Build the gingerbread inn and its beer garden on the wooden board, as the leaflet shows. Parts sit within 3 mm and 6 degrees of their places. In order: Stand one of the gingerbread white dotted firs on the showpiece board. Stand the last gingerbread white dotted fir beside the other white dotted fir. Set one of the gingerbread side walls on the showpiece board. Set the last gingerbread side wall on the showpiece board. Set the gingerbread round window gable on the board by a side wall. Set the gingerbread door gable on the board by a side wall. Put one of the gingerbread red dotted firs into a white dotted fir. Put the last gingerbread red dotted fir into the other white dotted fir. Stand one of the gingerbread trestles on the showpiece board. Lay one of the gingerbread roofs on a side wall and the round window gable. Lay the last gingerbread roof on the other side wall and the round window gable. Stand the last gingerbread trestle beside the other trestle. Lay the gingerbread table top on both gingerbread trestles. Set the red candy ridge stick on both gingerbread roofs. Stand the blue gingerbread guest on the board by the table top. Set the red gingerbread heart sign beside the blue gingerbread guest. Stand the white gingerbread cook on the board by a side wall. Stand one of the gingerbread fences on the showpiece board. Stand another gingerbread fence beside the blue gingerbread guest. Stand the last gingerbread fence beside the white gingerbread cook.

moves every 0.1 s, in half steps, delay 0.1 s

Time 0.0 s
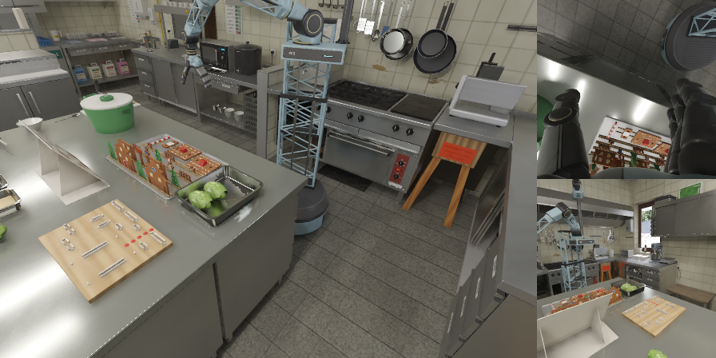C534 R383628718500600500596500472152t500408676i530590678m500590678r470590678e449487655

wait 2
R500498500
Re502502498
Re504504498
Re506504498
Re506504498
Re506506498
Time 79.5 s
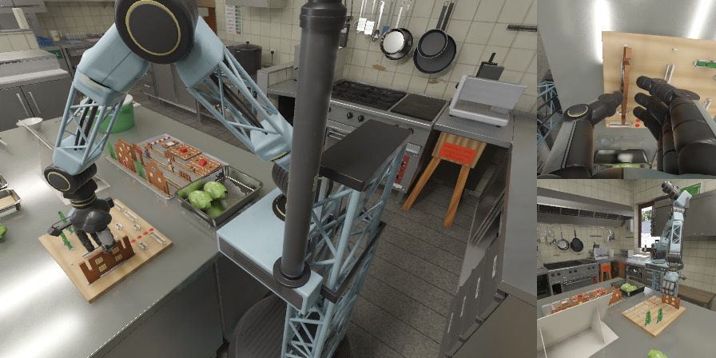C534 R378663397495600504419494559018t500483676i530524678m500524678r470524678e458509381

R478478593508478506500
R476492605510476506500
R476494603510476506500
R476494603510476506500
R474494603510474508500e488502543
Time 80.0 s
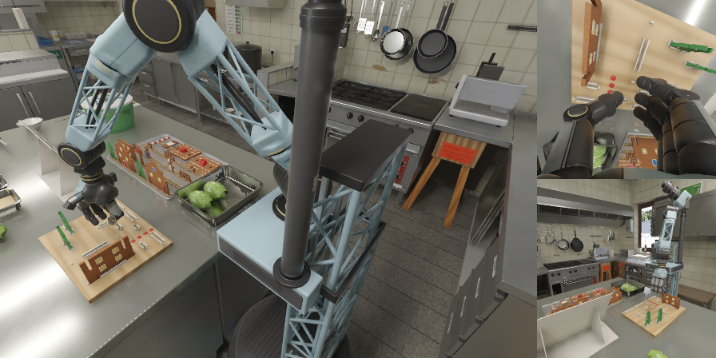C534 R372658423489599510409486540018t500483676i530524678m500524678r470524678e458506392

R474494603510474508500
R474492601510474508500
R474492603510474508500
R472492603510474508500
R472492603510476508500
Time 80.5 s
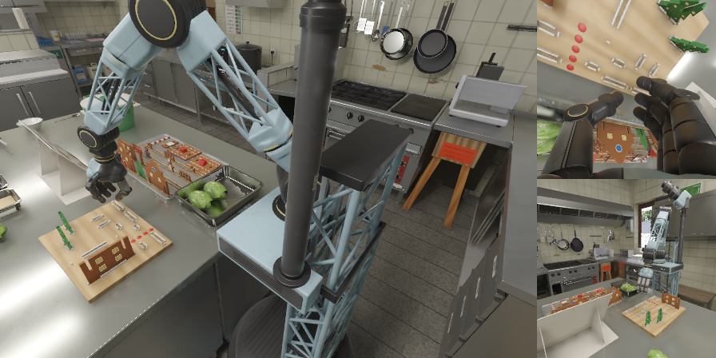C534 R364656451480597515404478515018t500483676i530524678m500524678r470524678e454507407

R472490601510474510500
R470490601510474510500
R472490603510474508500
R470490601510474508500
R470490601510474510500
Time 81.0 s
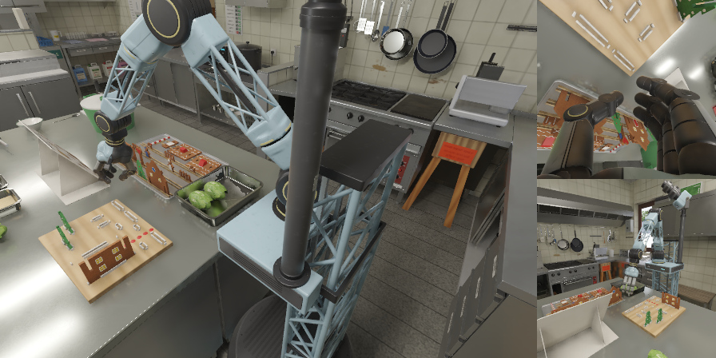C534 R355654479469593518405471488018t500483676i530524678m500524678r470524678e453510427

R470488603510474510500
R470488603510474510500
R470488601510476510500
R468488601512478510500
R468488599512478510500
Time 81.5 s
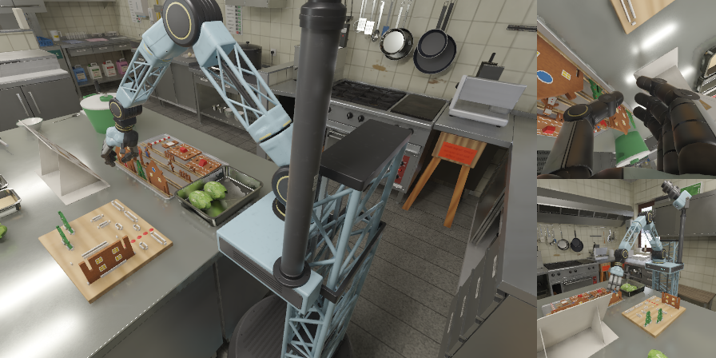C534 R346650507458589519413467463018t500483676i530524678m500524678r470524678e455515450

R468488599510478510500
R470486603510478510500
R468486601510478510500
R466488599510478510500e515552581
R466488599510480510500e515556577
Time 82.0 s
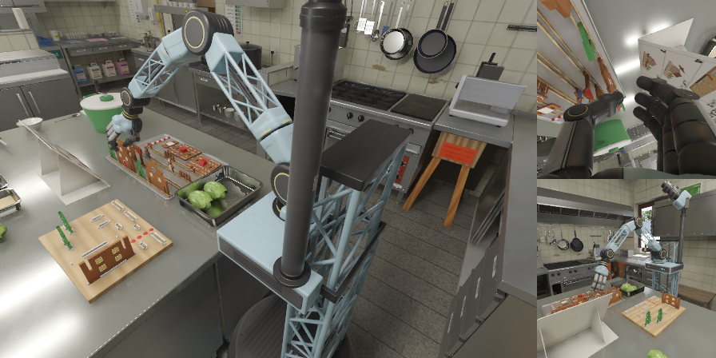C534 R337647535448584518425466442018t500483676i530524678m500524678r470524678e459526474

R466488601512478510500
R468488601512478512500
R468492601512478512500
R466498601512478510500
R468508599510478510500e496604562
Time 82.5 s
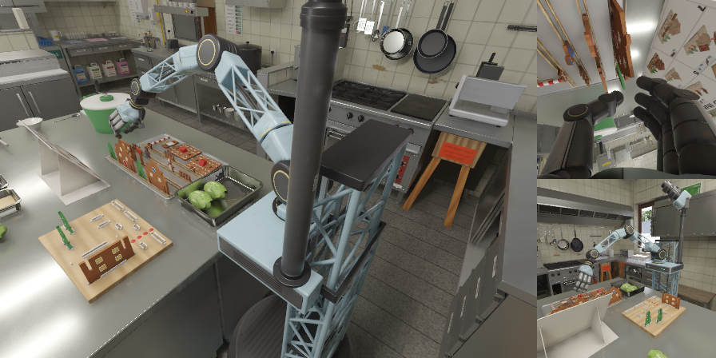C534 R328644563439578515442469425018t500483676i530524678m500524678r470524678e462544495

R470518597510478512500e482606543
R473536583510482510500e471610531
R477556567510484508500e467612519
R484566541506490506500e476592513
R491566516e488560506
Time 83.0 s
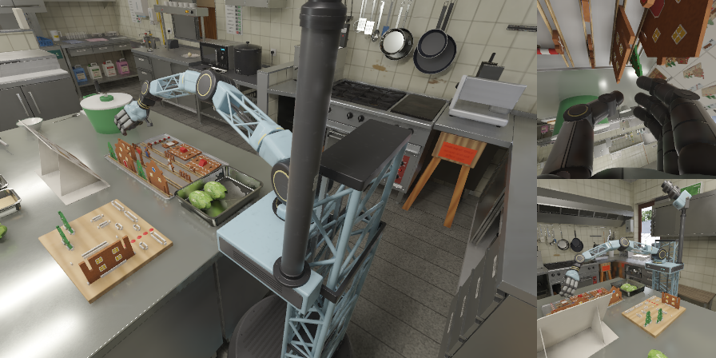C534 R321653585432573510458473413018t500483676i530524678m500524678r470524678e456575506

R496550502502500504500
R498536498
R500518500
hold
hold
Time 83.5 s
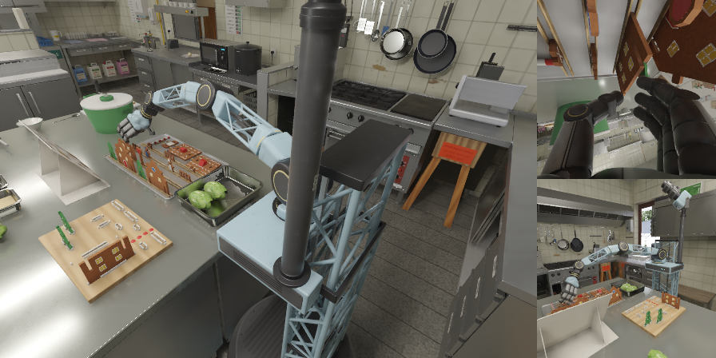C534 R320663586430571510460473413018t500483676i530524678m500524678r470524678e454585508

hold
Rt500506499i500505499m500505499r500505499
Rt500516492i500506500m500506500r500506500
Rt500516492i500507500m500507500r500507500
Rt500515493i500508501m500508501r500508501
Rt500510495i500508501m500508501r500508501
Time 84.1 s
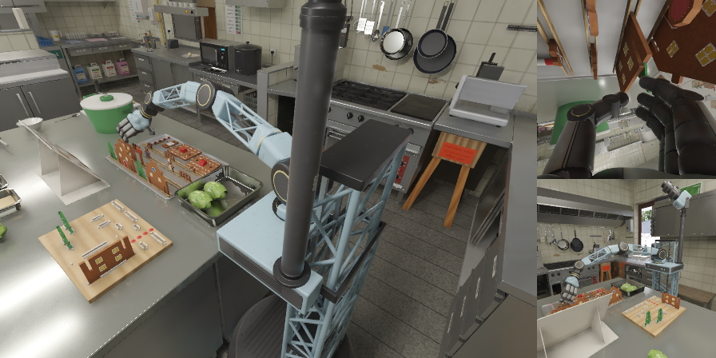C534 R320663586430571510460473413012t500495671i530530678m500529678r470529678e454585508

Ri500507501m500508501r500508501
Ri500507500m500507500r500507500
Rt500502499i500506500m500506500r500506500
Ri500506499m500506499r500506499
Ri500506499m500506499r500506499
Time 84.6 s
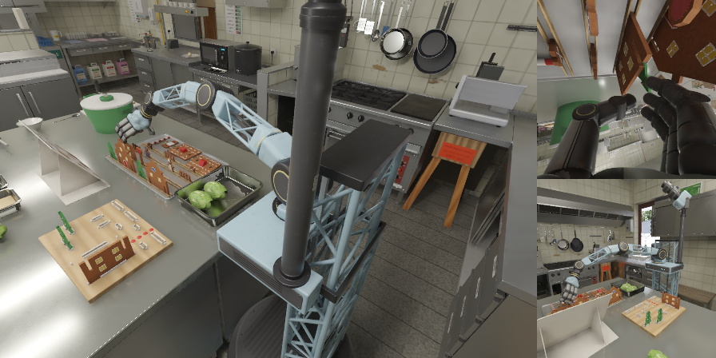C534 R320663586430571510460473413013t500504666i530540679m500540679r470540679e454585508

Ri500506499m500506499r500506499
Ri500505500m500505500r500505500
R502502500
R502514498
R500528498
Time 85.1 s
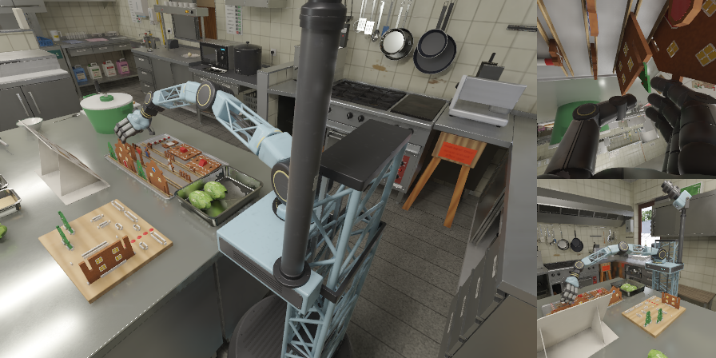C534 R320663586431571510460473413020t500505666i530548678m500548678r470548678e454585508

R500546500
R500556500
R502558500
R500550498
R496532494
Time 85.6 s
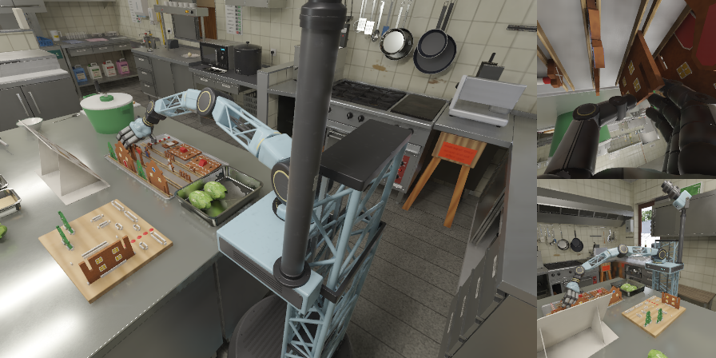C534 R320676586431571510460473413020t500505666i530548678m500548678r470548678e453592509

R492514492
R496502494
hold
hold
R500500498
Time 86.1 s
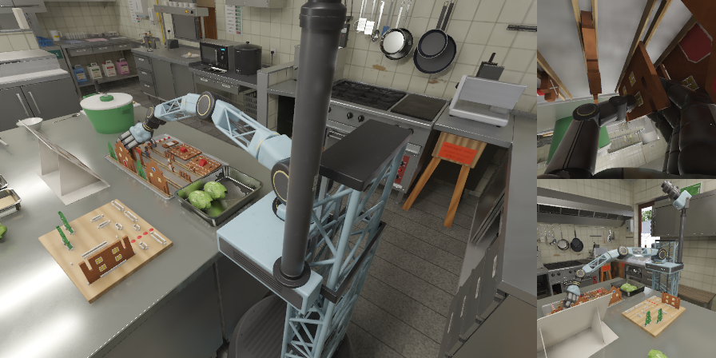C534 R319680585430571510459473413020t500505666i530548678m500548678r470548678e453595509

Ri500492500m500492500r500492500
hold
hold
Ri500493500m500493500r500493500
Ri500493500m500493500r500493500
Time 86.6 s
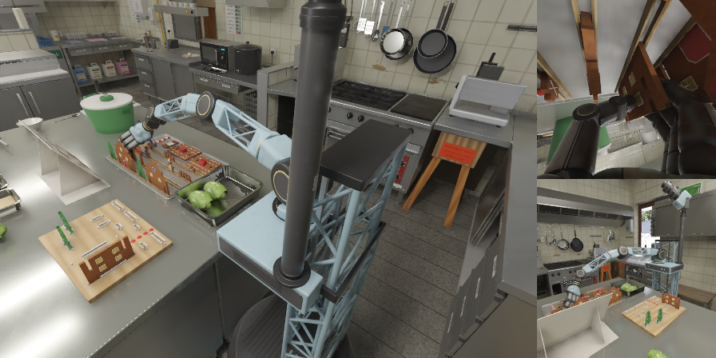C534 R319680585430571510459473413014t500505666i530541678m500541678r470541678e453595509

Ri500493500m500493500r500493500
Ri500493500m500493500r500493500
Ri500493500m500493500r500493500
Ri500493500m500493500r500493500
Rt500499501r500493500
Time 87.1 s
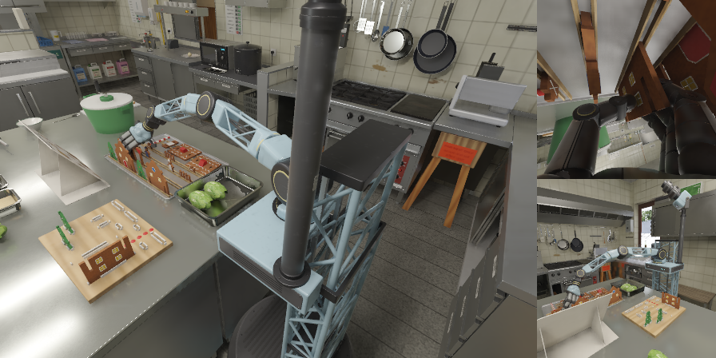C534 R319680585430571510460473413004t500505666i530531678m500532678r470532678e453595509

Rt500499502i500493499m500493499r500492499
Rt500499502i500492498m500492498r500491498
Rt500500502i500491497m500491498r500491497
R500500500500500498500
R498492500t500502501m500492498r500494498
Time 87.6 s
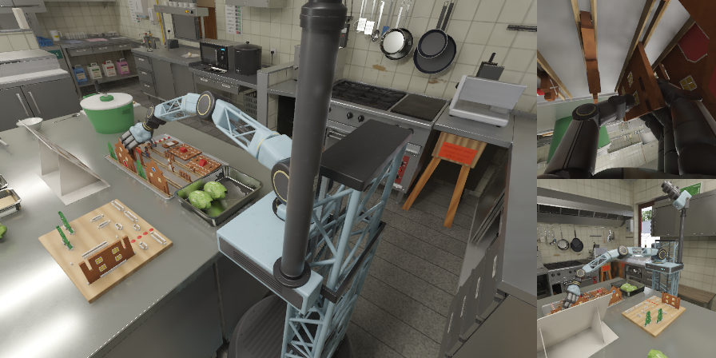C534 R319680585430571510460473413001t500502668i530527678m500527678r470526678e453595509

R498480500t500503500i500492498m500493498
R500462500
R500448500
R500454500
R500470500
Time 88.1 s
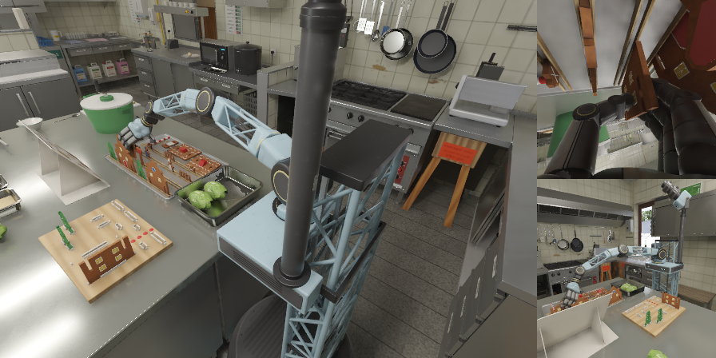C534 R319673585431572510459473413002t500501670i530526678m500526679r470526678e453590508

R500484500
hold
hold
hold
R500480500
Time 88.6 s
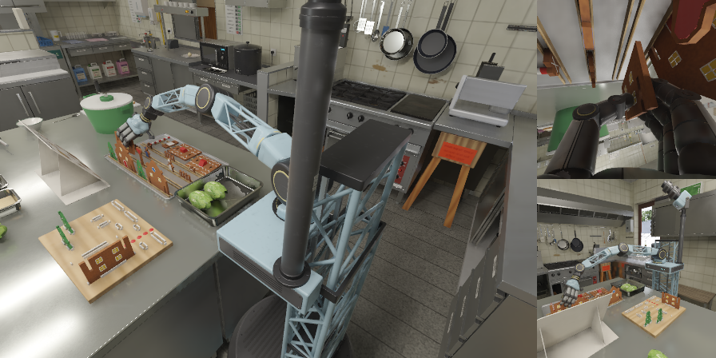C534 R319669585431572510459473413002t500501670i530526678m500526679r470526678e453587508

R500458500
R502428500
R500406500
R500394496
R501398486
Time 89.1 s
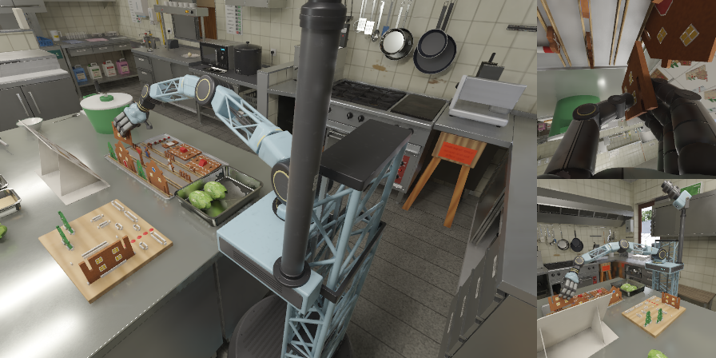C534 R319652585431572510459473413002t500501670i530526678m500526679r470526678e454579506

R505418464500504500500
R510440438500506498500e537402485
R511462416500508498500e539400478
R512482405500508498500
R514502395500508498500
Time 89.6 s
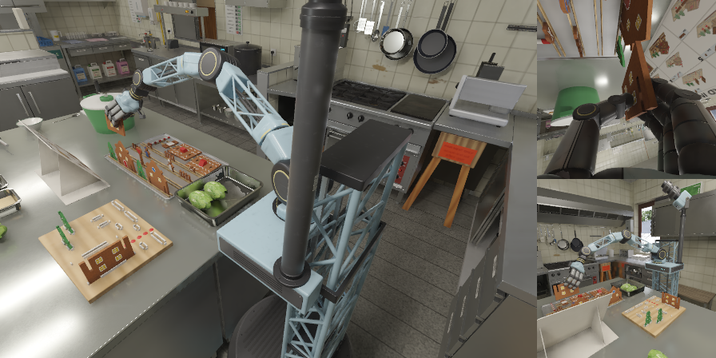C534 R321635570432572514454473415002t500501670i530526678m500526679r470526678e461556501

R516512393500510496500
R518518395500510496500
R516520395500510496500
R516524397500510496500
R516524395502510496500
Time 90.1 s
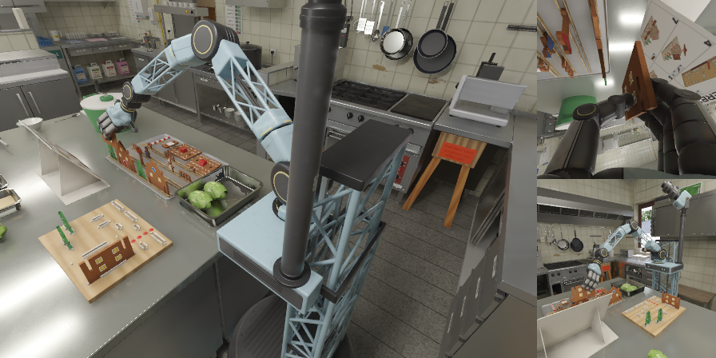C534 R325639541435573521446475420002t500501670i530526678m500526679r470526678e462533485

R516524399502510496500
R514522407500510496500
R513520417500510496500
R509516432500512498500
R506514442502512498500
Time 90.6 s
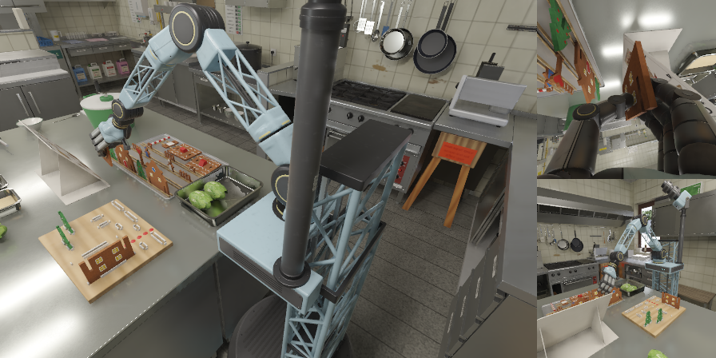C534 R330645516438574527439476425002t500501670i530526678m500526679r470526678e454521462

R506514448502512496500
R506512448500512496500
R506510454500514498500
R506510460502514498500
R504508460502514498500
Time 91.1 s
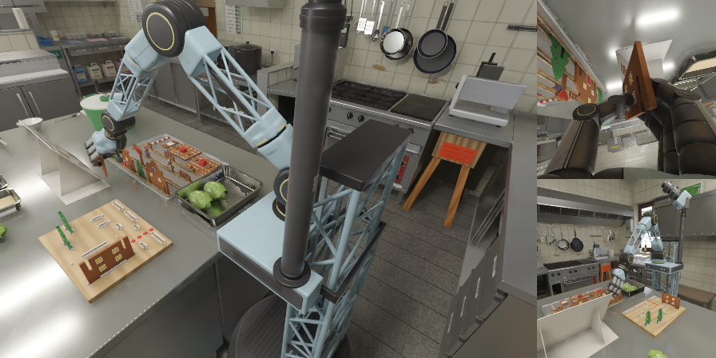C534 R332649503443575534430477433002t500501670i530526678m500526679r470526678e446518439

R504508460502516498500
R504510462500516498500
R502510460500518498500e470518407
R506510462502518498500e472522401
R506510458502520498500e474526397
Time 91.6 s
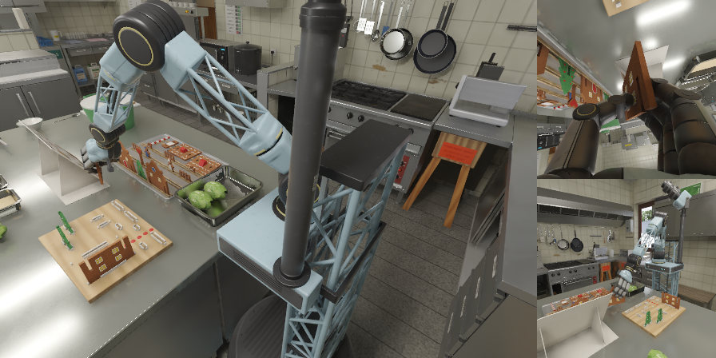C534 R333651493449576542421478443002t500501670i530526678m500526679r470526678e439521416

R506510456502520498500e476530399
R508512454502522498500e480534395
R510512448502526498500e484540391
R512512439502528498500e488542390
R513514429502530498500e494546388
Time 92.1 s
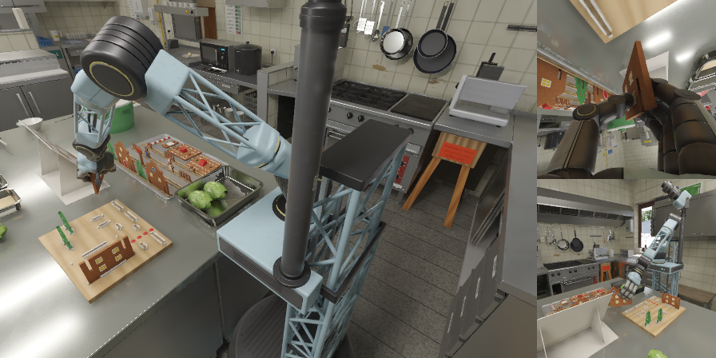C534 R336654480460576552410479461002t500501670i530526678m500526679r470526678e435528390

R517516421504534498500e497554382
R521518411504538498500
R522520407502538498500
R522520405502538496500
R524518403502538496500
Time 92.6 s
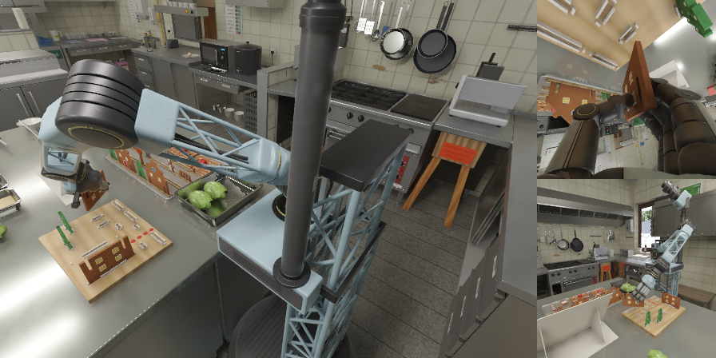C534 R342658457479575562402480492002t500501670i530526678m500526679r470526678e435540361

R524520397502538496500
R526520397502538496500
R526520397500538496500
R524518397500536496500
R522518399500534496500
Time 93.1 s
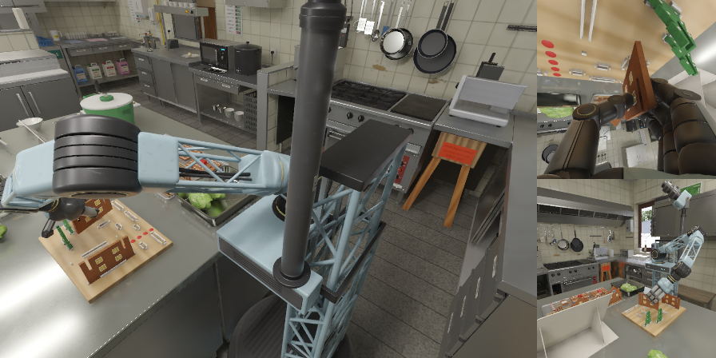C534 R349662430503575566405481525002t500501670i530526678m500526679r470526678e439554341

R522522405500532496500e501548466
R517524421500528496500
R514528439500520498500
R509528468500512498500
R504524488
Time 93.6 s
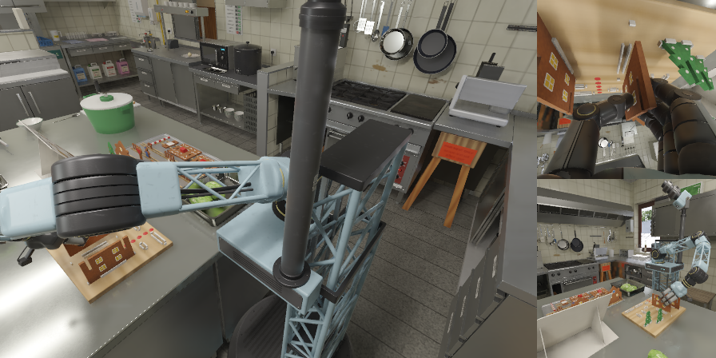C534 R354668409519574564414482547002t500501670i530526678m500526679r470526678e440565333

R500516498
hold
hold
hold
hold
hold
